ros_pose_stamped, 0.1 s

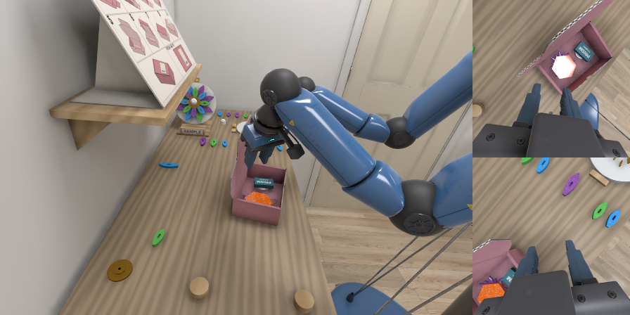R 635 -249 154, 40 -16 -90, -36 -93 1, 46. L 598 84 236, 20 -31 -93, -67 -74 11, 34. Base. Camera 472 617 576, 27 -80 -53, -93 -36 7
right_pose: {position: {x: 0.6350, y: -0.2486, z: 0.1540}, orientation: {x: 0.960, y: -0.176, z: 0.215, w: 0.045}}
right_gripper: {position: 0.0458}
left_pose: {position: {x: 0.5985, y: 0.0844, z: 0.2363}, orientation: {x: 0.920, y: -0.344, z: 0.149, w: 0.113}}
left_gripper: {position: 0.0336}
base: {forward: 0.0000, left: 0.0000, turn_left: 0.000}

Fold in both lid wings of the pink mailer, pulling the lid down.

right_pose: {position: {x: 0.6434, y: -0.2441, z: 0.1646}, orientation: {x: 0.974, y: -0.053, z: 0.219, w: 0.018}}
right_gripper: {position: 0.0418}
left_pose: {position: {x: 0.6116, y: 0.1082, z: 0.2436}, orientation: {x: 0.864, y: -0.449, z: 0.176, w: 0.143}}
